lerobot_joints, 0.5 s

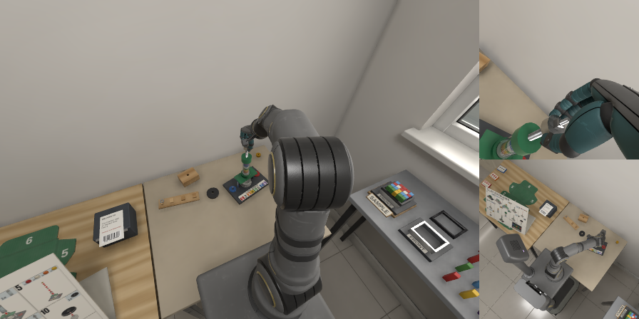R joints -3 6 -27 115 39 30 -53, 485 -111 240, 1 3 -100, 100 2 1, 19, tips 12 23 104, 17 55 105, 4 54 105. Torso joints 578. Base. Camera 12 127 749, 62 -27 -74, -40 -92 0
{"j1.pos": -3.4, "j2.pos": 6.3, "j3.pos": -27.2, "j4.pos": 115.1, "j5.pos": 39.3, "j6.pos": 30.3, "j7.pos": -52.6, "grip.pos": 23, "thumb_x.pos": 11.7, "thumb_y.pos": 23.2, "thumb_z.pos": 104.1, "index_x.pos": 17.4, "index_y.pos": 54.6, "index_z.pos": 105.4, "middle_x.pos": 3.6, "middle_y.pos": 54.0, "middle_z.pos": 104.9, "t1.pos": 577.9, "forward.pos": 0.0, "left.pos": 0.0, "turn_left.pos": 0.0}

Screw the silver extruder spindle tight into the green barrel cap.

{"j1.pos": -24.1, "j2.pos": 4.0, "j3.pos": -35.3, "j4.pos": 118.0, "j5.pos": -29.3, "j6.pos": 26.0, "j7.pos": 49.6, "grip.pos": 4, "thumb_x.pos": 15.3, "thumb_y.pos": 43.8, "thumb_z.pos": 97.2, "index_x.pos": 16.7, "index_y.pos": 38.7, "index_z.pos": 99.6, "middle_x.pos": 4.1, "middle_y.pos": 47.0, "middle_z.pos": 101.8, "t1.pos": 577.9, "forward.pos": 0.1, "left.pos": -0.1, "turn_left.pos": 0.0}
